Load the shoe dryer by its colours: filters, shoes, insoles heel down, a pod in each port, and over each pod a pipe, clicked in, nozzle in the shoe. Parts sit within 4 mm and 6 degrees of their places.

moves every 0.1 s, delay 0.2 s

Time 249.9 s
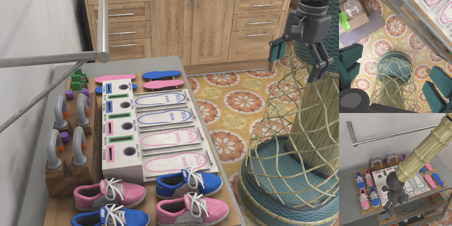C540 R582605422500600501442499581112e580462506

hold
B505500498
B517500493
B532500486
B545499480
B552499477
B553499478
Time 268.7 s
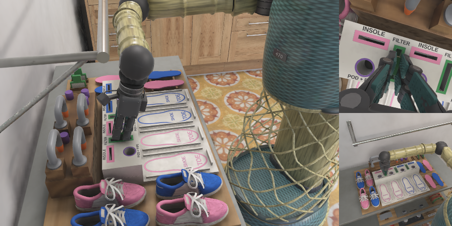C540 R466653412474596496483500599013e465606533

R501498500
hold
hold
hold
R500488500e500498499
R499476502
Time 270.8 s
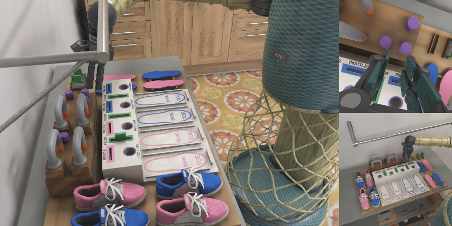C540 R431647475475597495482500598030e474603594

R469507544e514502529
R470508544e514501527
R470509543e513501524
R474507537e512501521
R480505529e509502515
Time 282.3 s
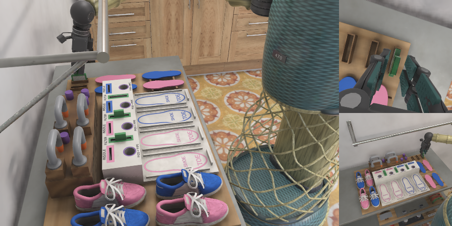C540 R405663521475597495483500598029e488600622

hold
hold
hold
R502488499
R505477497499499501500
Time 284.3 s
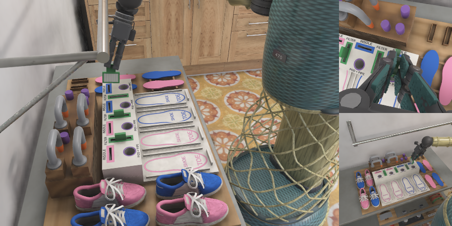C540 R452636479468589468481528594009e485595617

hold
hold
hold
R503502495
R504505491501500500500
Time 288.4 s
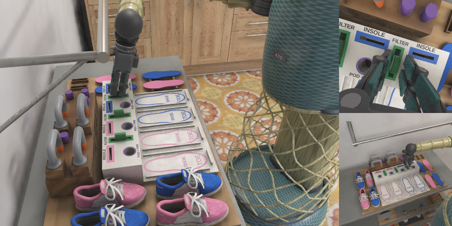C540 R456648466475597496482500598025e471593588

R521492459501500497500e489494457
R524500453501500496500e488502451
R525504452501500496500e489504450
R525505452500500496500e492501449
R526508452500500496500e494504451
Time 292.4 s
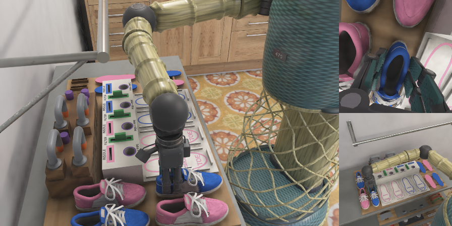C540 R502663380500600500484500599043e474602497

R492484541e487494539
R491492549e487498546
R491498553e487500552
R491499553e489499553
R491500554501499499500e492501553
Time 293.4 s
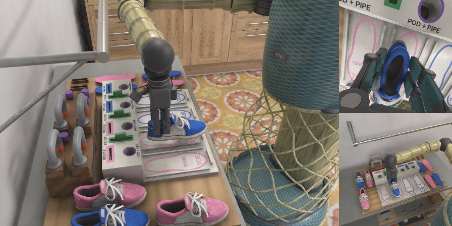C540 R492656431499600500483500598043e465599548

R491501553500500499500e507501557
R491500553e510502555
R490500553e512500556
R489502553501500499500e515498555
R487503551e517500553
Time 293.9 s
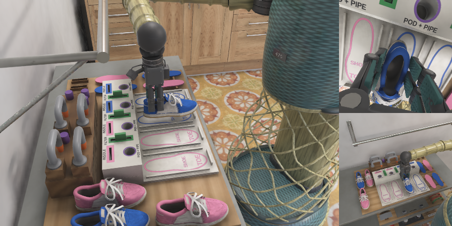C540 R486656459500600499483501598043e469600579

R485503549
R486505541
R487505530500500500500
R492504517
Re502505504
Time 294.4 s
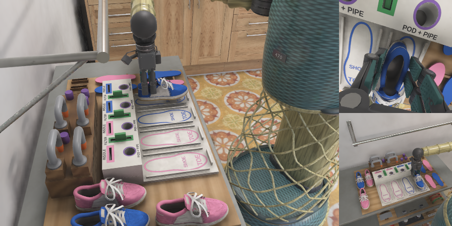C540 R479659483500600499482501598043e477599603

hold
R501499498501500500500
hold
R500500500
R501507500500500500500
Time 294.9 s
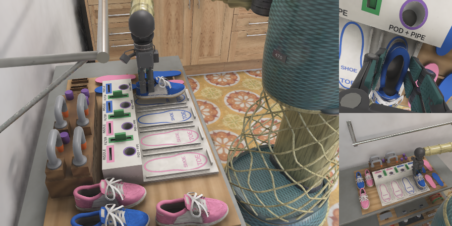C540 R478659484500600500482500598043e478600604

R501513500
R501513499500500501500e500508500
R500509499e500509499
R501505500e500503498
hold
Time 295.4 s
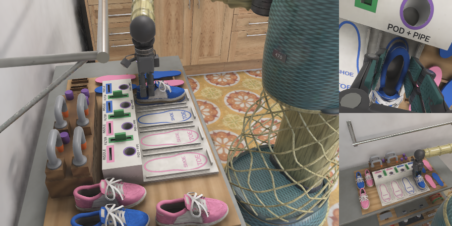C540 R478664484499600500482500598043e478603604

hold
R500502500500500500517
hold
hold
hold
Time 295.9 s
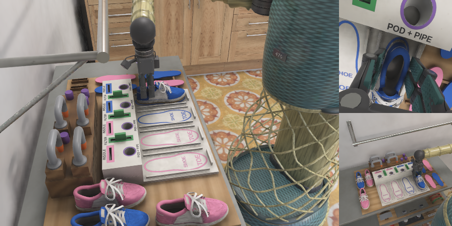C540 R478665484499600501482499598061e478602604

hold
hold
R501488499
R501476498
R501470490e495490491
R503471480501500500504e490492480
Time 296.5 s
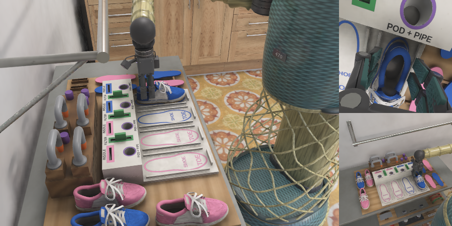C540 R478662484499600500482500598060e478600604

R505479466e484494464
R507489454e481494454
R510496447
R510498447e483499446
R510499447e486502446
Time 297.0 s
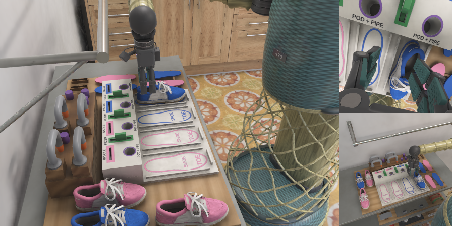C540 R481651468499600501483499598064e470596584

R510502448499501500500e489503448
R511503448e492502448
R510501447e494500448
R511503447e497501446
R510501447e499498448
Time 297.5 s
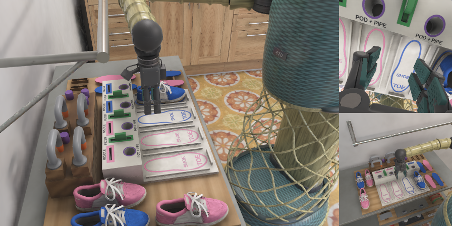C540 R487651439500600501483499599064e465597554

R510502449e501503448
R510500448499501500500
R511504447e506501448
R510503447e508503449
R509502448e511502449
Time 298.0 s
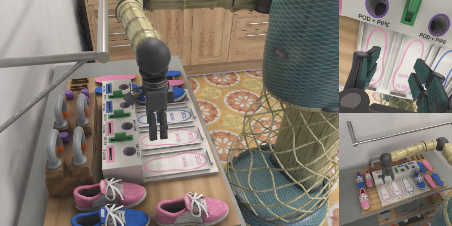C540 R493652411500600501484499599064e466596525

R510502448499501501500e512498450
R510502448e515501451
R510503448e517504452
R509501448e520502451
R509501450e521500454
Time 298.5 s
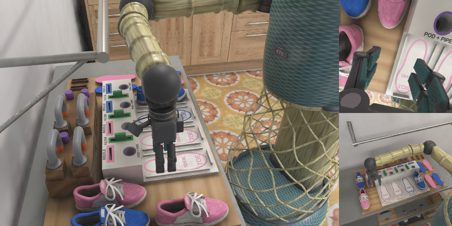C540 R499653382500600501485499599064e475597497

R508502456e520502461
R505500466e516500472
R503501483
R500501495
R498500500499501500500
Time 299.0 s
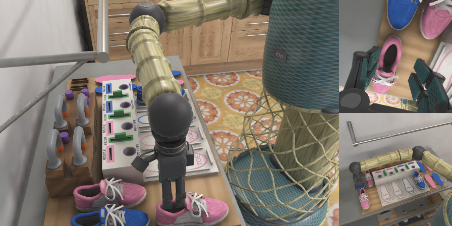C540 R503653360500600501485499599064e484597478

R499500501
hold
hold
hold
hold
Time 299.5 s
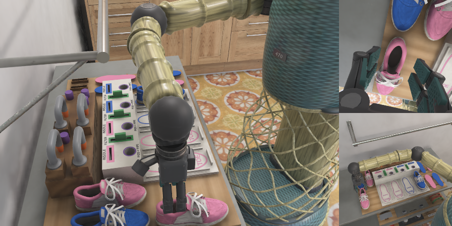C540 R503654359500600500486500599064e484597478

R499500501
hold
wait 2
R503507499
R505515499
R504522500
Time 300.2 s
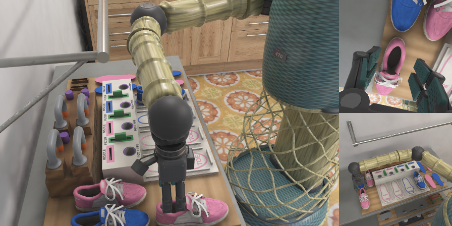C540 R503654360500600500486500599064e484598478

R501524500e500514501
R500523501e500515500
R500518500e500511501
R500510500e500507501
hold
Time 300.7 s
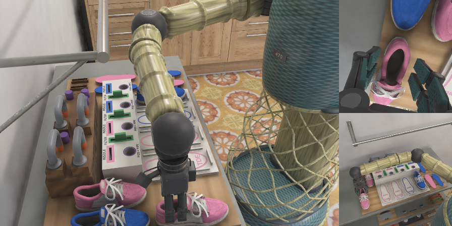C540 R504666360500600500486500599064e484604478

hold
R500500500500500501475
hold
R501499500500500500500
hold
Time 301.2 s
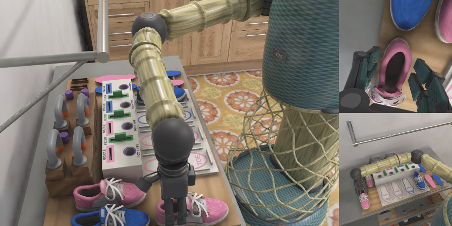C540 R504667360499600500486500599051e484604478

R500500500
hold
hold
R500489500500500500495
R500478502
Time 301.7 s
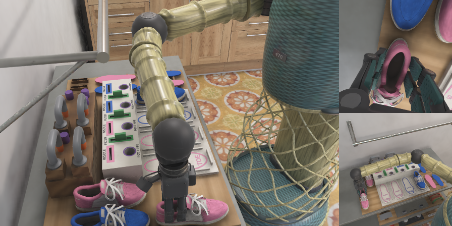C540 R504667360500600500486500599044e484604478

R498473515e491487514
R495478529e484492528
R492487542e479497538
R492494550501499499500e478498546
R492500554e479501550
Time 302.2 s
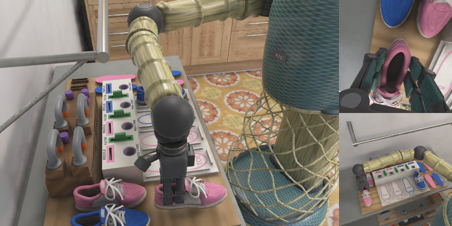C540 R502657370499600499486500599043e478599489

R491500554501499499500e481500551
R491501554e484501551
R492501554501499499500e486501552
R492501554e488501552
R490501553e491502553
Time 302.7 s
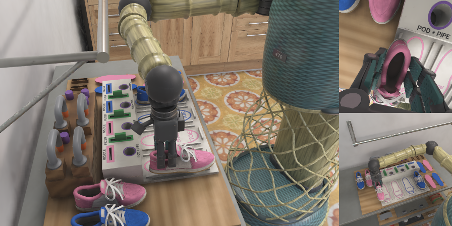C540 R497657399499600499484500599043e468599516

R488502553501499499500e493501553
R487503551e495501552
R487504543e498503545
R488504532501500500500e498503533
R492503517
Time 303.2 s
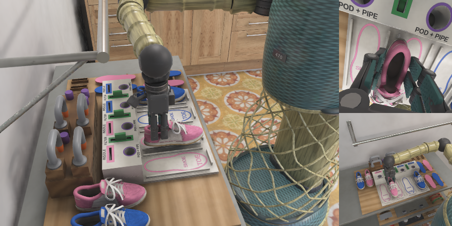C540 R490658426499600499482501598043e465600543

hold
R500500500
R500499500
R500500501
R501506500
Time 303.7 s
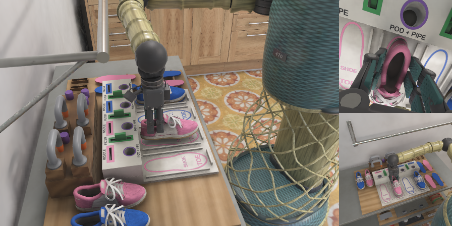C540 R488659430499600500482500598043e465600548

R502513500500501500500
R501514500
R501510500
Re500506501
R501501500
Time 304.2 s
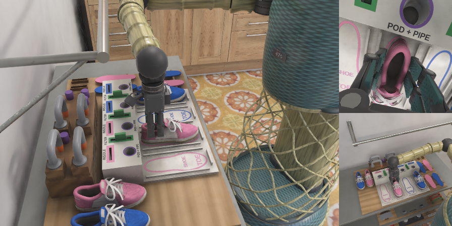C540 R488664430499600500483500599043e465602548

hold
hold
R500502500500500500517
hold
hold
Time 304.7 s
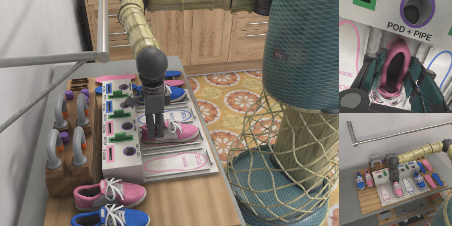C540 R489664430499600500483500599048e465603548

hold
hold
hold
R501488500
R500477498
R498471492500500502500e499487492
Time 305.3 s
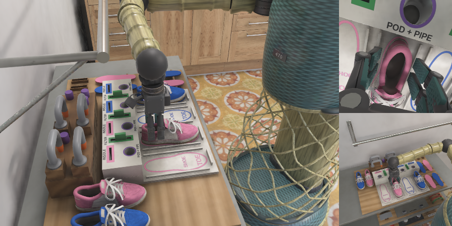C540 R489663430499600500483500599061e465602548

R496472483500500503504
R492478470500501504500
R488484458499501506500e502486461
R485489452499501507500e504490455
R484493451499500508500e505494456
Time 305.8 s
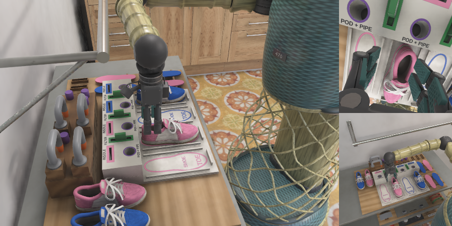C540 R485650418493600499484500599065e465594536

R482495452498500508500e507494457
R480498453498500508500e508494459
R478501454498500508500e509495461
R476501454498500508500e510497461
R476504454498499508500e512501461
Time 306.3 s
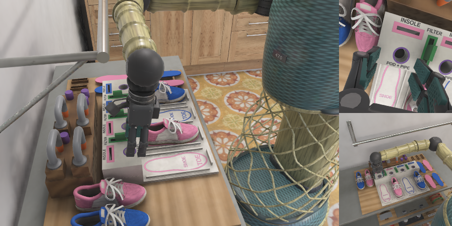C540 R475648392480598497485500599065e469590513

R475503454498499508500e513500462
R475504455498499508500e515501461
R475503454497499508500e516500461
R477508455498499508500e518504460
R476506457498499508500e520503460
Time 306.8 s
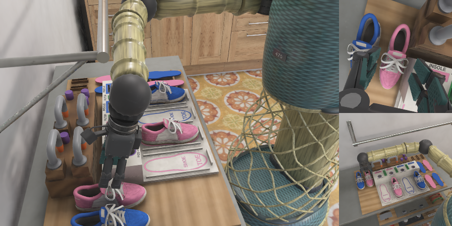C540 R463650367468595495483500599065e477591491

R481510464498499507500e519507466
R485509472499499506500e516508475
R491503485e509502486
R497500496
R500501501499500501500
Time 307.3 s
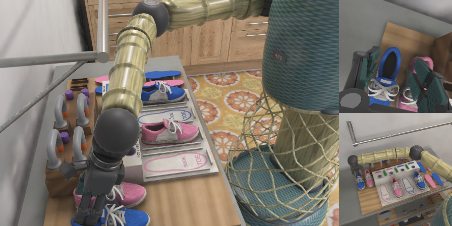C540 R454653350459591493482499598065e487593474

hold
hold
hold
hold
R501508499
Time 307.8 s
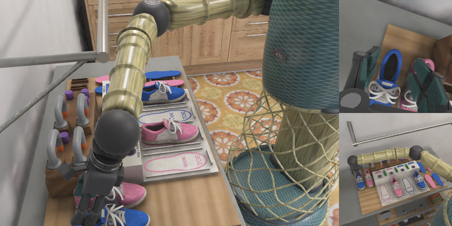C540 R454653350458591492482500598065e486593475

R502517498
R502523498
R501524499
R500522500
R500517500
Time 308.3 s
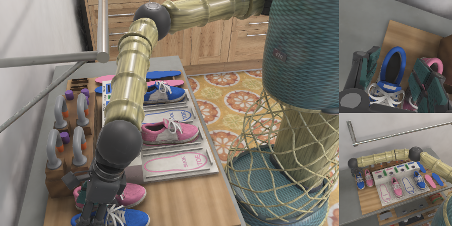C540 R454662350458591492482500598065e487597474

R500510500
hold
R501500500500501500500
R501499500500501500475
R500499500500500500500
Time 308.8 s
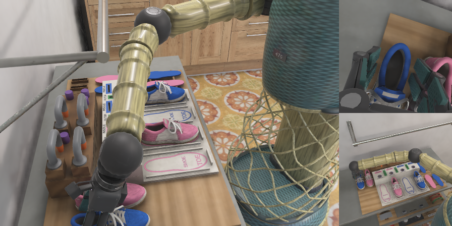C540 R454667350458591492483500598065e487599473

hold
hold
hold
hold
hold
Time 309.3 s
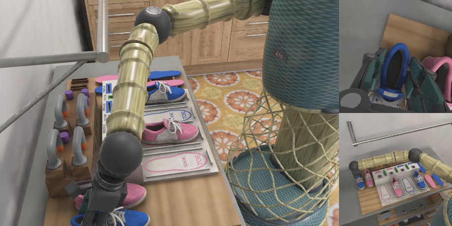C540 R454667350458591492483500598044e487598473

R501500500500500500494
hold
hold
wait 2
R500489500e499501501
R501476501e498494502
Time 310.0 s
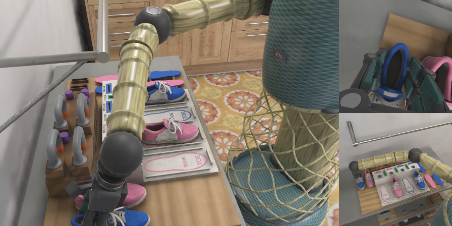C540 R454667350458591492482500598043e487598473

R506465505e496484507
R512459511499501499500e492477513
R519462521498502499500e486480524
R522465530e483479532
R524477539e482484537
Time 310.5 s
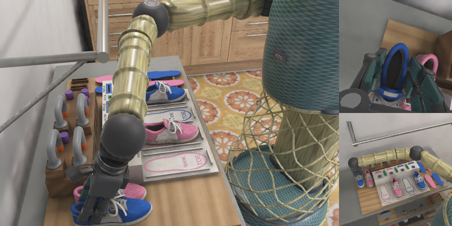C540 R458651353458590492483502599043e483590480

R524483544500499499500e481486543
R523490548500498499500e482490543
R522493549e484493543
R521495550501499500500e486494543
R520496550501498500500e488495542
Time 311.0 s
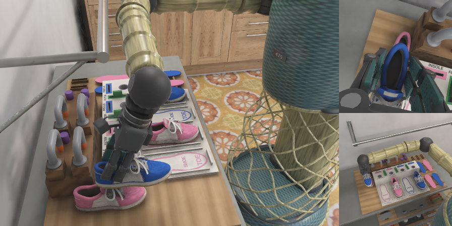C540 R470641376458590489482504598043e473584503

R519496551501498499500e489496545
R518495551500498498500e491496545
R516494550500498498500e492498547
R515494551501498498500e494498547
R513497552e496498546
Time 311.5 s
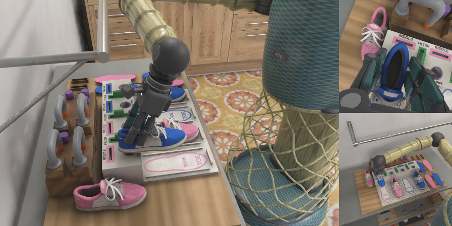C540 R480639403458590487478504598043e467581528

R511500553502499498500e498499546
R509504553503499497500e499502548
R508508553e501505547
R507515551503501498500e502508544
R506522548503502499500e503510540
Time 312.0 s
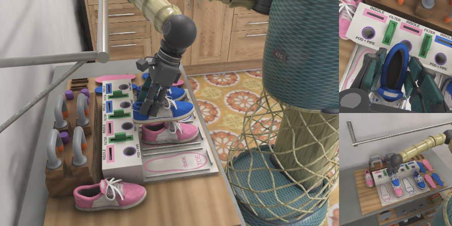C540 R485638431461591487476503597043e466582553

R502531542502503500500e503516536
R497537536501503501500e504520530
R493535527501503501500e503517525
R492526518500503501500e503514516
R495514509
